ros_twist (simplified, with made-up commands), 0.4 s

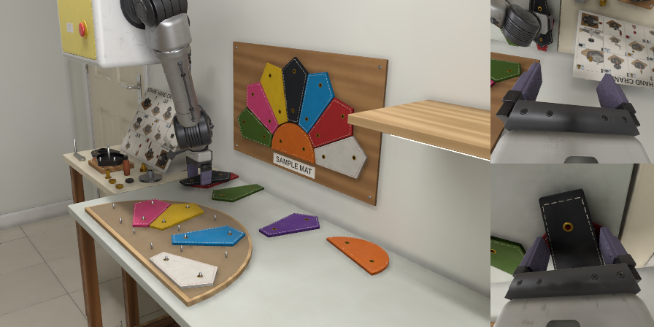R 337 112 26, 0 0 -100, 4 100 0, 84. L 346 255 378, 0 0 -100, 0 100 0, 94. Base. Camera -551 -1387 639, 56 77 -31, 81 -59 0

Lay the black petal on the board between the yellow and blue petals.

right_twist: {linear: {x: -0.056, y: -0.077, z: 0.097}, angular: {x: 0.00, y: 0.00, z: 0.00}}
right_gripper: {position: 0.072}
left_twist: {linear: {x: 0.000, y: 0.000, z: 0.000}, angular: {x: 0.00, y: 0.00, z: 0.00}}
left_gripper: {position: 0.094}
cmd_vel: {linear: {x: 0.000, y: 0.000}, angular: {z: 0.000}}
